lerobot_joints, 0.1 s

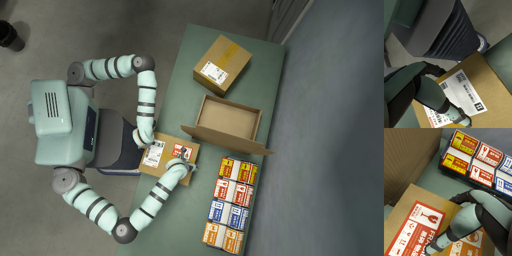R joints 98 59 -83 97 -113 80 -109, 542 -119 138, -28 44 -85, 80 -38 -46, 81, tips 13 -10 103, 18 90 104, 4 94 104. L joints 115 32 -90 107 -88 74 70, 372 -59 135, 50 -16 -85, 86 6 50, 81, tips 13 10 103, 18 -90 103, 3 -94 104. Torso joints 231. Base. Camera 574 -193 1270, -1 20 -98, 100 2 -1
{"right_j1.pos": 97.6, "right_j2.pos": 58.7, "right_j3.pos": -83.3, "right_j4.pos": 97.0, "right_j5.pos": -113.0, "right_j6.pos": 80.4, "right_j7.pos": -108.6, "right_grip.pos": 100, "right_thumb_x.pos": 12.6, "right_thumb_y.pos": -10.5, "right_thumb_z.pos": 103.2, "right_index_x.pos": 18.0, "right_index_y.pos": 90.4, "right_index_z.pos": 103.7, "right_middle_x.pos": 4.0, "right_middle_y.pos": 94.4, "right_middle_z.pos": 104.1, "left_j1.pos": 115.1, "left_j2.pos": 31.9, "left_j3.pos": -89.6, "left_j4.pos": 107.3, "left_j5.pos": -88.1, "left_j6.pos": 73.7, "left_j7.pos": 69.8, "left_grip.pos": 100, "left_thumb_x.pos": 12.7, "left_thumb_y.pos": 10.3, "left_thumb_z.pos": 103.3, "left_index_x.pos": 18.3, "left_index_y.pos": -90.5, "left_index_z.pos": 103.4, "left_middle_x.pos": 3.4, "left_middle_y.pos": -94.2, "left_middle_z.pos": 104.1, "t1.pos": 231.1, "forward.pos": 0.0, "left.pos": 0.0, "turn_left.pos": 0.0}

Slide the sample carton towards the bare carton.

{"right_j1.pos": 98.1, "right_j2.pos": 60.7, "right_j3.pos": -83.6, "right_j4.pos": 104.1, "right_j5.pos": -116.3, "right_j6.pos": 83.2, "right_j7.pos": -95.4, "right_grip.pos": 93, "right_thumb_x.pos": 12.6, "right_thumb_y.pos": -10.3, "right_thumb_z.pos": 103.3, "right_index_x.pos": 17.2, "right_index_y.pos": 85.1, "right_index_z.pos": 105.4, "right_middle_x.pos": 2.0, "right_middle_y.pos": 78.3, "right_middle_z.pos": 106.2, "left_j1.pos": 114.6, "left_j2.pos": 36.0, "left_j3.pos": -90.0, "left_j4.pos": 112.0, "left_j5.pos": -87.7, "left_j6.pos": 74.7, "left_j7.pos": 61.4, "left_grip.pos": 93, "left_thumb_x.pos": 12.7, "left_thumb_y.pos": 10.2, "left_thumb_z.pos": 103.3, "left_index_x.pos": 17.3, "left_index_y.pos": -85.7, "left_index_z.pos": 105.4, "left_middle_x.pos": 3.5, "left_middle_y.pos": -79.7, "left_middle_z.pos": 106.1, "t1.pos": 231.2, "forward.pos": 0.0, "left.pos": -0.1, "turn_left.pos": 0.0}
